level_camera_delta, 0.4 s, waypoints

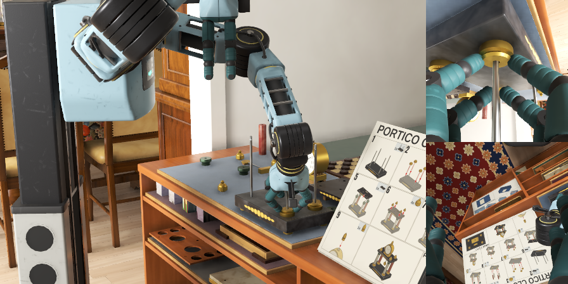R 8 179 1231, 0 100 0, 1 0 100, 112, tips 19 -66 131, 19 66 131, -19 66 131, -19 -66 131. L 152 525 1506, 0 79 62, -100 -1 1, 22, tips 18 18 131, 19 -20 131, -19 -9 128, -19 10 129. Base. Camera 603, -1 25 97, 100 2 0

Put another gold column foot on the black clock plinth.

R500500500i500500500m500500500 L500500500500500500517t500512499i500489499m500486501r500513501 B500500500
